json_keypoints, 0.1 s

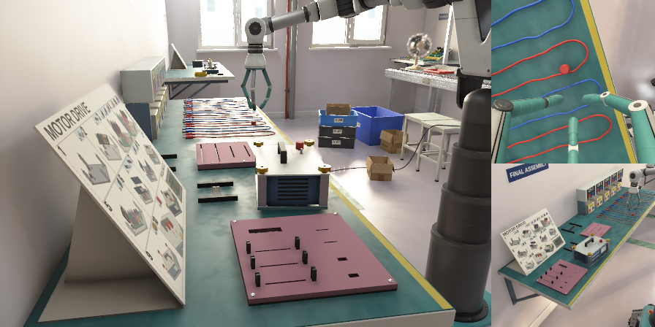R 405 -678 87, 1 1 -100, -52 85 0, 33, tips 0 -23 199, 20 11 199, -19 12 199. Base. Camera 876 765 361, -27 -91 -32, -96 29 -1
{"arm": {"points": [404.0, -678.9, 207.4, 418.5, -700.7, 87.4, 391.0, -655.8, 87.4], "thumb": [0.0, -22.8, 199.2], "index": [19.7, 11.1, 199.1], "middle": [-19.5, 11.8, 199.2]}, "base": [0.0, 0.0, 0.000]}

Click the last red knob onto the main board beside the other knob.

{"arm": {"points": [399.5, -714.5, 197.5, 412.8, -737.1, 77.5, 386.2, -692.1, 77.5], "thumb": [0.0, -22.9, 199.1], "index": [19.9, 11.0, 199.0], "middle": [-18.7, 11.4, 199.1]}}
